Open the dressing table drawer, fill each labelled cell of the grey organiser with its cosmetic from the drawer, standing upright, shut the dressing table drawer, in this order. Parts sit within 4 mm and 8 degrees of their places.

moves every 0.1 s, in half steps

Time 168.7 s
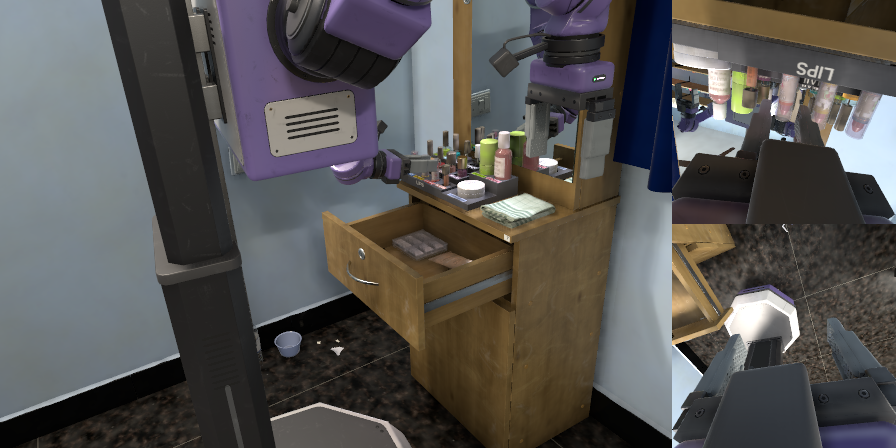C525 R571563421500600500532500405094e547468352 L550607565594518530470500595029e470525577

L406480451500500500471
L390494438e445504500
L387504433e457514497
L389518429503500505500
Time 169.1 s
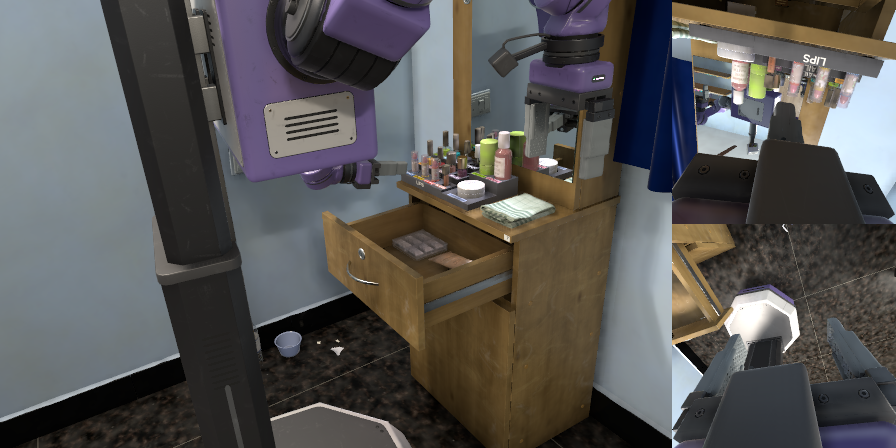C525 R570563421500600500532500405094e547468352 L531606554594518530470500595000e460525578

L391526428506500513500
L394538426511502524500
L396546424516502532500
L400554424521504539500
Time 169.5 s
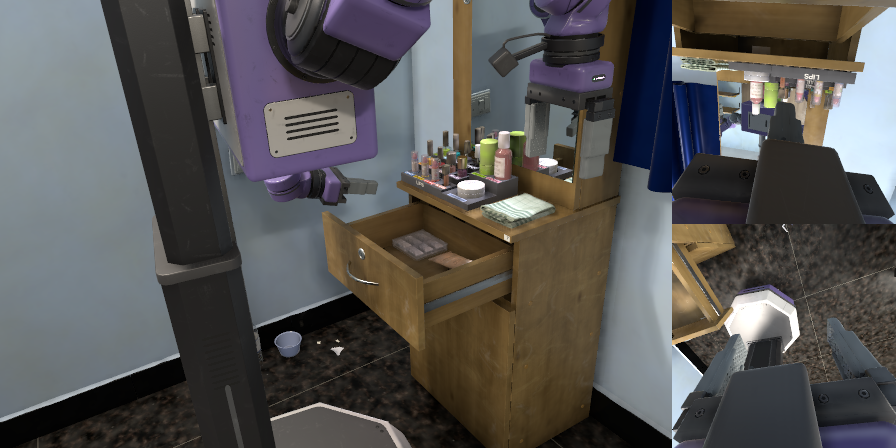C525 R570563421500600500532500405094e547468352 L512613541590530531471488595000e459530577

L403560425520502542500
L410568427520502542500
L417576428519502540500
L432586437519504540500e527586456
